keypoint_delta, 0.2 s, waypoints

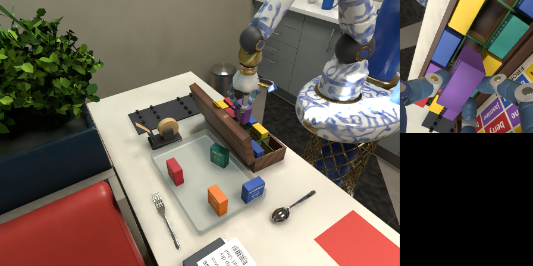R 132 512 734, -2 99 14, -89 4 -45, 29, tips 0 -29 147, 15 13 144, -15 13 144. Base. Camera 674, -3 66 75, 100 4 0

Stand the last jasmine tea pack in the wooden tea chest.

R501511500484501493511499507t500508497i499495499m500496499 B500500500
